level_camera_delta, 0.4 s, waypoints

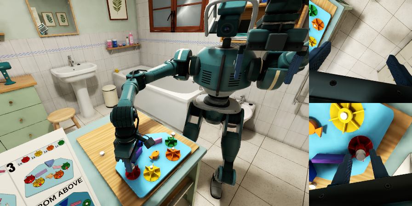R -106 447 360, 0 100 -1, -19 -1 -98, 35. L 295 144 394, 0 100 0, 90 0 -43, 110. Base. Camera 527, -2 48 88, 100 5 0

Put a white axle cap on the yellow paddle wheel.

R436472545501500499500 L500500500 B500500500
